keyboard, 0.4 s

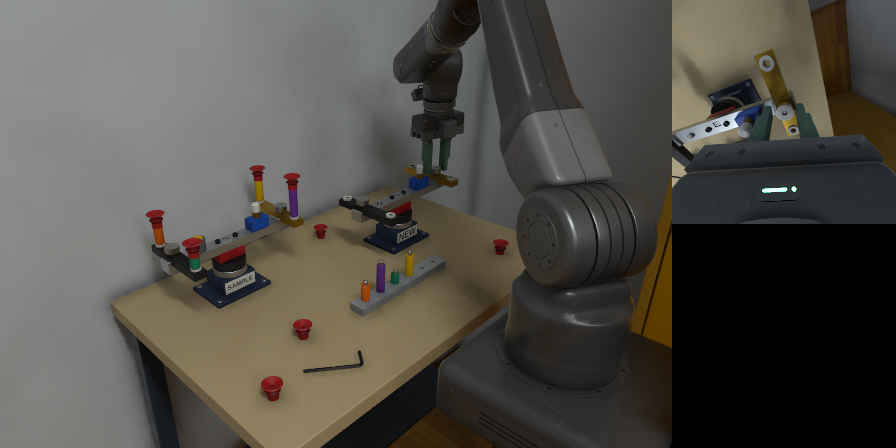R 214 444 1185, 0 100 0, 88 0 48, 34. Base. Camera 1380, -1 44 90, 100 2 0

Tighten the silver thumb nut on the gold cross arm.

> q17
